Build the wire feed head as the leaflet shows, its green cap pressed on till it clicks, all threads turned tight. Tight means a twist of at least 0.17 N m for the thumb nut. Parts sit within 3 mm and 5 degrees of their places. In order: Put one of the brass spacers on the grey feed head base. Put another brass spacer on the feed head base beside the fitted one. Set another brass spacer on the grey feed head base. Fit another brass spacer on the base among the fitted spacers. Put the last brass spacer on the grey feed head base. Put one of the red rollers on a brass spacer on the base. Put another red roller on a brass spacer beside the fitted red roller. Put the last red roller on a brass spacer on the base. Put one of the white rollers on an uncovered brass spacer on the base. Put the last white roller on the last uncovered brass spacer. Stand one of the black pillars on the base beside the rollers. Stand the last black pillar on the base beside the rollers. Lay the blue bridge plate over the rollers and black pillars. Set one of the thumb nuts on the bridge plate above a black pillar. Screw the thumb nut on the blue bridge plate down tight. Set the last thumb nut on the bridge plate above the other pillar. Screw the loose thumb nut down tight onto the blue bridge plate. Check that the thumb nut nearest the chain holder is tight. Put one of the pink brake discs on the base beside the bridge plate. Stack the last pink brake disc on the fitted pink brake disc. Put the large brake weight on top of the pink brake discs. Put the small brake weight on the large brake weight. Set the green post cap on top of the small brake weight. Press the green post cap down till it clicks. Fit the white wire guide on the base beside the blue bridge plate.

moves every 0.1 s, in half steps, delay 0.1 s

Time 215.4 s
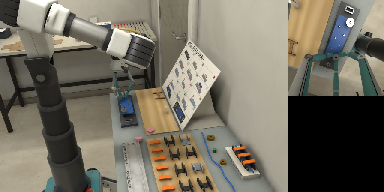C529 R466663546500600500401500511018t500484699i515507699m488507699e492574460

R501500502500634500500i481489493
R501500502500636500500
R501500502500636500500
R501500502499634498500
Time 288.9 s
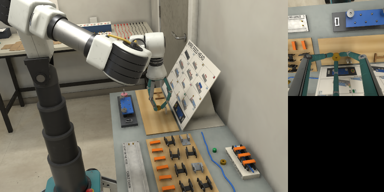C529 R507656509500600499544501590023t500483698i516509699m484509699e486568422

R414486611
R414486611501506502500
R414486611500506500500
R414486613500506500500
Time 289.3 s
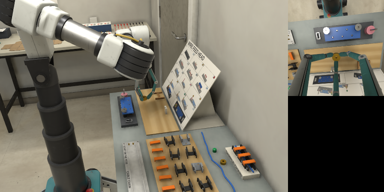C529 R492654529500600499547501588023t500483698i516509699m484509699e490572439

R414488613500506500500
R414492611
R418498607502504499500e490520608
R433512584502504499500
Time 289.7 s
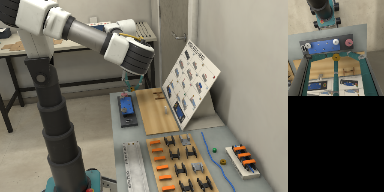C529 R477652549500600499550501587023t500483698i516509699m484509699e490577459

R454524558502504499500
R475524530
hold
R495502504
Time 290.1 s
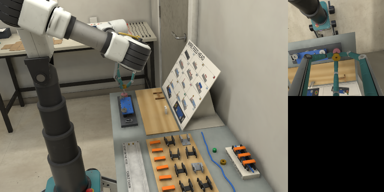C529 R468655561500600499552500586023t500483698i516509699m484509699e488581472

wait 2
R498498501
R497498499
R497500499
R497504499t500510497m518490493
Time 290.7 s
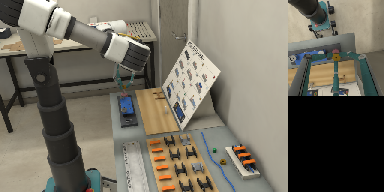C529 R468656561500600500552500586023t500483698i516509699m484509699e488581472

R498508501
R498510501
R499512503
R498512501
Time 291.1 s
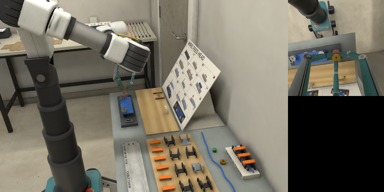C529 R468658561500600500552500586023t500483698i516509699m485509699e487582471

R498512501
R498510501
R498510501
R497510503
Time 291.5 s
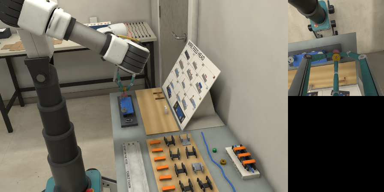C529 R468660561500600500552500586023t500483698i516509699m485509699e487583471

R497512503
R497512503
R498510501
R498510501
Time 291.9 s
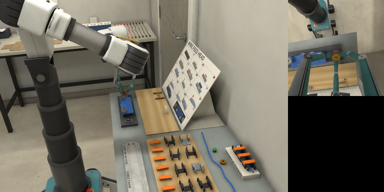C529 R468662561500600500552500586023t500483698i516509699m484509699e486584471

R498510501
R498512501
R498510501
hold
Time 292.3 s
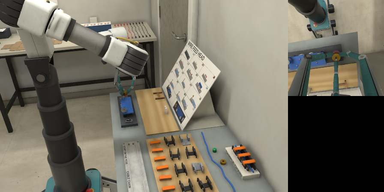C529 R468664561500600500552500586023t500483698i516509699m484509699e486585471

hold
hold
R497498503498502501500t500505499i491496497m509495497
Rt500499500i500500501m500500501
Ri501500500m499500500
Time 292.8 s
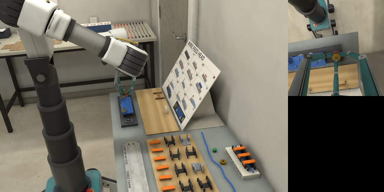C529 R468665561500600500552500585023t500483699i516509699m484509699e485585471

R498498501500502500500t500499500i501501500m499501500
R498496501t500498499i502501499m499501499
R498490501500500500500t500497500i502502500m498501500
R499468498500496500500t500497500i503502500m498502500
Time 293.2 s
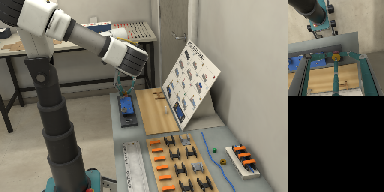C529 R468665561500600500553501585029t500480698i518511699m482511699e485585472

R506446493499490498500m497502500
R523430471499486498500t500498500
R539430447500482500500t500498501
R559448422500480500500t500498501e530448414
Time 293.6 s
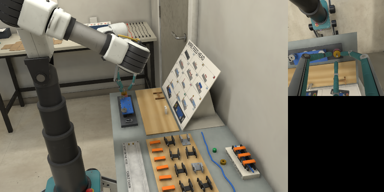C529 R469657559500600500549500587035t500477699i521512699m479513699e488582470

R572470408500480500500i501500500m499500500
R577488399498480501500
R581496398498480501500
R581498398498480501500
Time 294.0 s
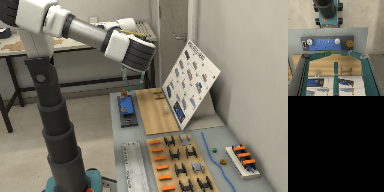C529 R483651541500600500536500593037t500475700i522512699m478513699e492572448

R581498398500480500500
R579498396500480500500
R579498396499480498500e484458403
R580498396499480498500
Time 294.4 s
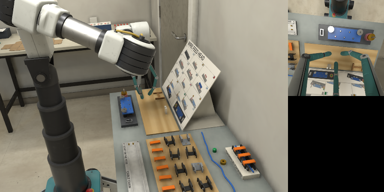C529 R496651525500600500526500597037t500475700i522512699m478513699e490568434

R581498398500480500500
R581498398498480501500
R581496398498478501500
R579496398499478498500
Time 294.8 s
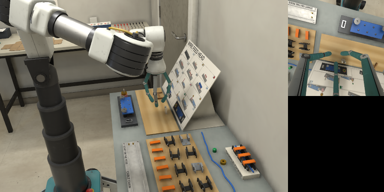C529 R510651506500600500514500599037t500475700i522512699m478513699e487561420

R580496396499480498500
R580498396499480498500
R580498396499480498500e478474457
R579498398500480500500e484474467
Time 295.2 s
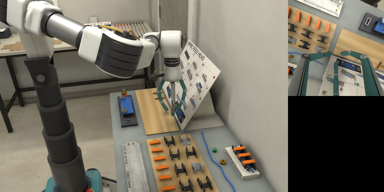C529 R527651485500600500499500600037t500475700i522512699m478513699e481556408

R579498398500480500500
R580496396499480498500
R580496396499478498500
R580496396497478499500
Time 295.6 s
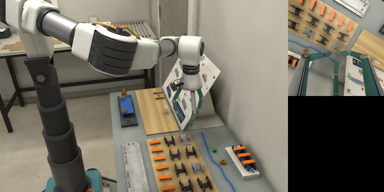C529 R540651469500600500489500599037t500475700i522512699m478513699e479553404

R579498398497480499500
R578506401499480498500
R575520404499480498500e511502517
R562552419499480498500
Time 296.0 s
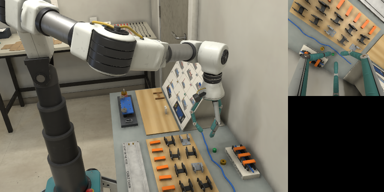C529 R556652448500600500475500597037t500475700i522512699m478513699e480552404

R545578441499480498500
R525584466499482498500
R509572485499488498500
R500544496
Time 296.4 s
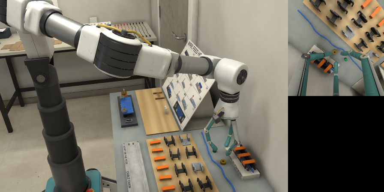C529 R564665438500600500464500593037t500475700i522512699m478513699e482558411

R498522501
hold
hold
R497498503
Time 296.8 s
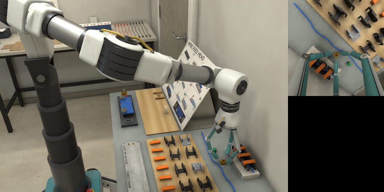C529 R564669438500600500462500593037t500475700i522512699m478513699e483560412

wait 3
R496496502
hold
hold
R496498502t500505500i497498500m504498500
R496502502
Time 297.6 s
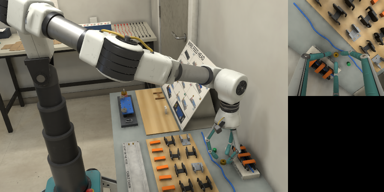C529 R564669438500600500462500593036t500476700i521512699m479512699e483560412

R496506500i497498500m504498500
R496510500t500502500i498499500
R496512502t500507498i492496498m507495498
R496512502t500501500i499500500m500499500
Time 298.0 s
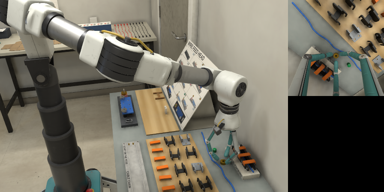C529 R564672438500600500462500593024t500482699i517509699m484509699e483561412

R497510503t500498501
R498508501t500496501
R498506501m499501501
Ri500500501
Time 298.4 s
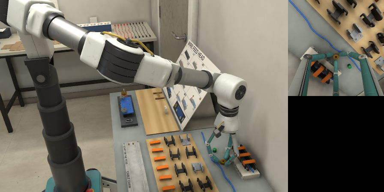C529 R564674437500600500462500593026t500480700i517510699m483509699e483562413

R497500503
hold
hold
hold
Rt500503500i497498500m503498500
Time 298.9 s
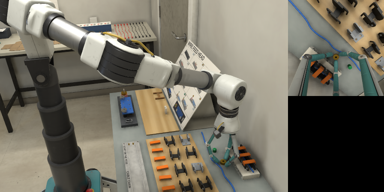C529 R564674438500600500462500593027t500480699i517510700m483510700e483563413

Rt500505500i495497500m505497500
Rt500505500i495497500
Rt500505500i495497500m505497500
Rt500502500i497498499m504498499
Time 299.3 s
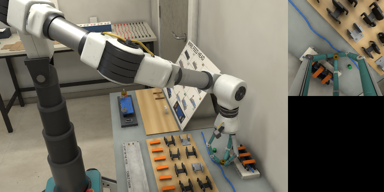C529 R564674438500600500462500593018t500485700i513508700m486508700e483563413

Rt500507497i490494496m510495496
Rt500512495i484491493m516491493
Rt500514495i482490492m518490492
R496492502t500512496
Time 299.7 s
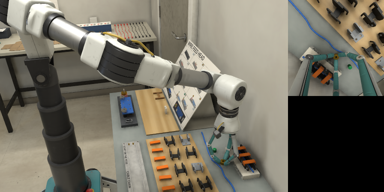C529 R564674438500600500462500593014t500487699i512507700m488506699e483563413

R495470504i482489492m517491493
R490442508
R476418527e493458466
R458410550498498501500
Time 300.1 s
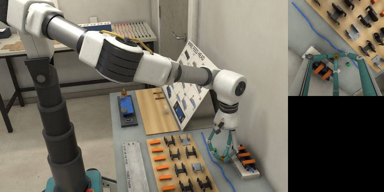C529 R563669438500600500462500593014t500487699i512507700m488506699e482561411

R439428577
R423454596
R416474606
R413484609e496498495
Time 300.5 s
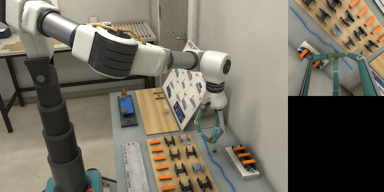C529 R551657454501600499461501592014t500487699i512507700m488506699e479554404

R413486609e501500502
R413486609e506502508
R411488610e508508514
R411488610e514512524
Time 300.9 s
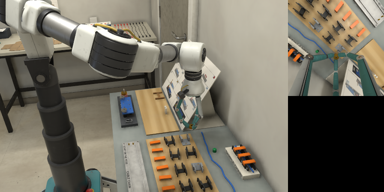C529 R536655473501600499462501592014t500487699i512507700m488506699e480554406

R413488609m517493493e516514528
R413488609e518516534
R413488609e521516541
R413488609e524518548
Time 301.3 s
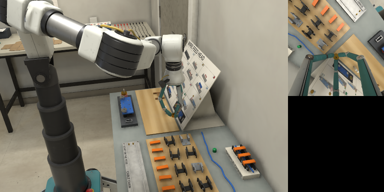C529 R521653492500600499462501592014t500487699i512507700m489507699e484557412

R413486609e526516554
R413488609
R413486609
R413488609
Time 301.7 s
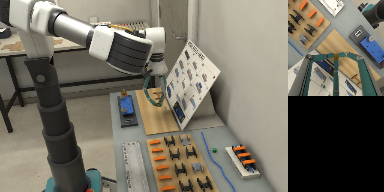C529 R506651511500600499462501592014t500487699i513507700m489507699e489561424

R413488609
R413488609
R413486609
R413486609
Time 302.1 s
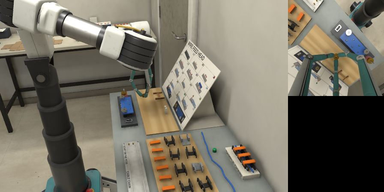C529 R493650528500600499462501592014t500487699i513507700m489507699e492564436

R413488609e510518604
R415490608
R414496607
R418508601
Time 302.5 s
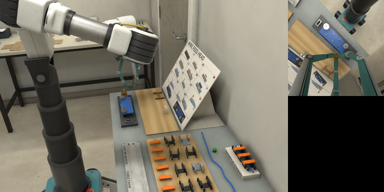C529 R478648547500600499462501592014t500487699i513507700m489507699e494568456

R437524578
R460538549502498499500
R481532523
R492522507
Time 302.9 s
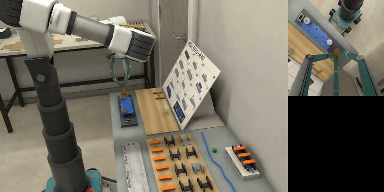C529 R468652560500600499461501592014t500487699i513507700m489507699e492573472

R496510502
R498506501
hold
R499502503
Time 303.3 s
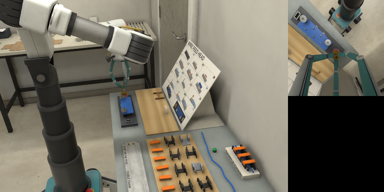C529 R468655561500600500461500592014t500487699i513507700m489507699e491575473

hold
hold
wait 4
R498500501i481490492m516492494
hold
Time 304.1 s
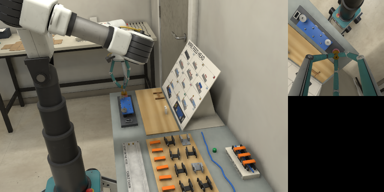C529 R468655561500600500461500592014t500487699i513507700m489507699e491575473

hold
R499498503
R502498504
R502500504
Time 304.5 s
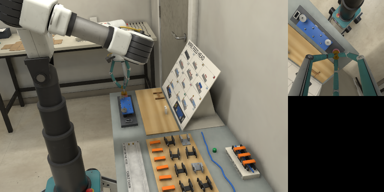C529 R468655561500600500461500592014t500487699i512507700m488507699e491575473

R501504502
R498508501
R498512501
R496512502
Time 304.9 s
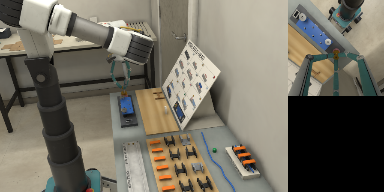C529 R468657561500600500461500592014t500487699i512507700m488507699e491576473

R496512502
R496512502
R498512501
R499512503
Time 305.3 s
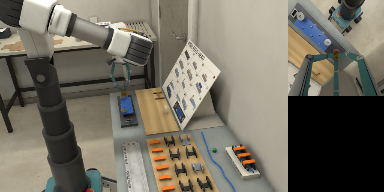C529 R468659561500600500461500592014t500487699i512507700m488507699e490577473

R499512503
R499510503
R498510501
R498508501
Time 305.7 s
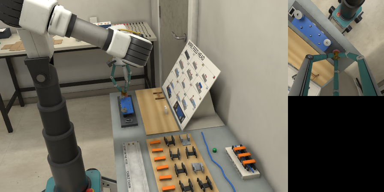C529 R468661561500600500461500592014t500487699i512507700m488507699e490578473

Rt501511496i481489491
hold
hold
hold
R496500502500502500500t501508497i486492494m513495495
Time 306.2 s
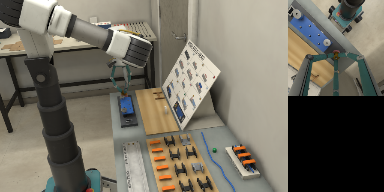C529 R468662561500600500461500592014t500487698i512507699m488506699e489578473

R496498502500504500500t500503499i495497498m504498498
Rt500499500i501500500m499500500
Rt500499500i501501500m499501500
R499496503t500498500i501501500m499501500
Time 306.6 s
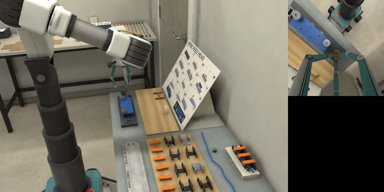C529 R468662561500600500462500593017t500485699i514508699m487507699e489578473

R498490501t500498500i502501500m498501500
R503470497500494500500t500496500i503502500m497502500
R510450487500486500500t500498500m496502500
R532442463500476500500t500498500i502501500
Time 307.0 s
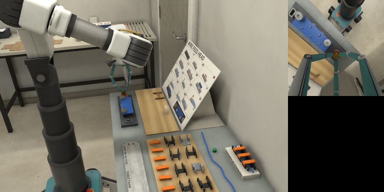C529 R468659560500600500461500592024t500482699i516510699m484509699e490578472

R554448437498472501500t500498501
R573466414498468501500i501500500e525444408
R582484404498466501500
R586496398500466500500
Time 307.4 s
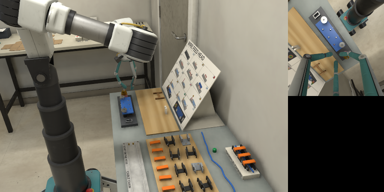C529 R478651549500600500445500584028t500479700i518510699m482510699e494569462

R588500397500466500500
R588500397499466498500
R586500400499466498500
R586500400497466499500
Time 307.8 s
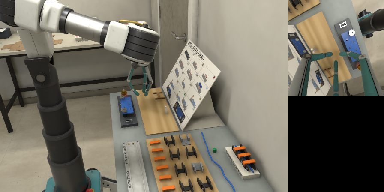C529 R494652530500600500429500570028t500479700i518510699m482510699e495562443

R588500399498466501500
R586500398500466500500e481464421
R588500397500466500500e479466427
R586500398499464498500e476470432
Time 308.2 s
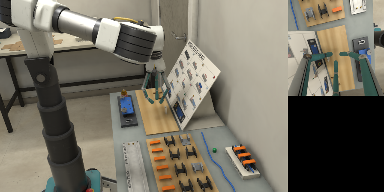C529 R512652510500600500414500552028t500479700i518510699m482510699e491554424

R588500399499464498500e478472442
R588500397499466498500
R588500397500466500500
R588500397500466500500
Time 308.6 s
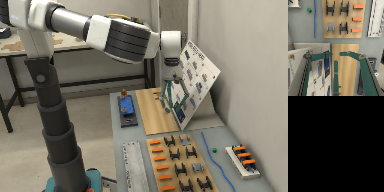C529 R526652494500600500406500535028t500479700i518510699m482510699e488551417

R586500400499466498500
R586500400497466499500
R586500398497464499500
R586502400499464498500e497492493
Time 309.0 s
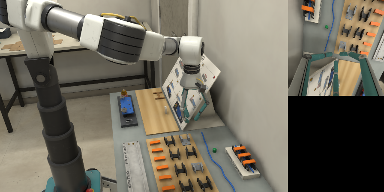C529 R542653475500600500401500515028t500479700i518510699m482510699e485549411

R585510400499466498500e500498500
R575536413499466498500e506514515
R558564431499468498500e508534525
R535574458499472498500e510540529
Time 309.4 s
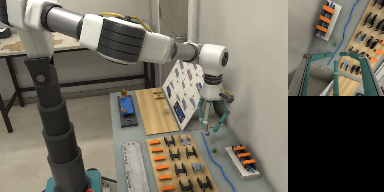C529 R556657458500600500400500494028t500479700i518510699m482510699e485548410

R517568478499480498500
R504542494499488498500
hold
hold
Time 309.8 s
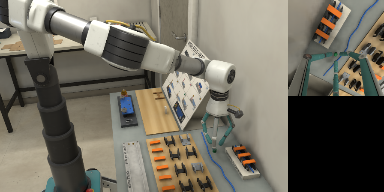C529 R560668454500600500402500482028t500479700i518510699m482510699e486555415

hold
hold
R496504502
R498512501
R499520503
